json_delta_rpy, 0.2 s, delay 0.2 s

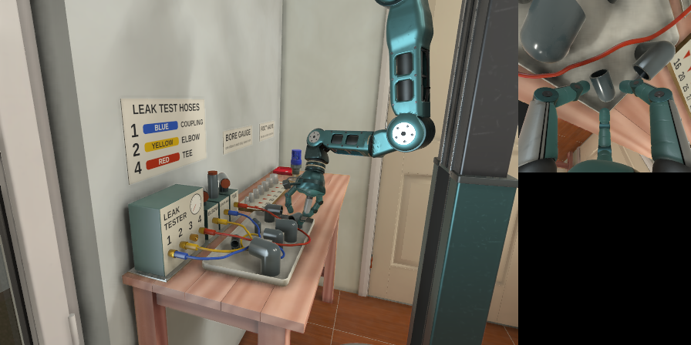R 301 -60 851, 27 -16 -95, 23 -95 22, 53, tips 0 -34 152, 30 17 153, -30 17 153. Base. Camera 148 839 1211, 30 -92 -24, -95 -31 1

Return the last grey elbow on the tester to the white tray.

{"arm": {"position": {"x": 3.6, "y": 1.2, "z": 28.0}, "rotation": {"roll": -0.7, "pitch": -1.9, "yaw": 0.3}}}
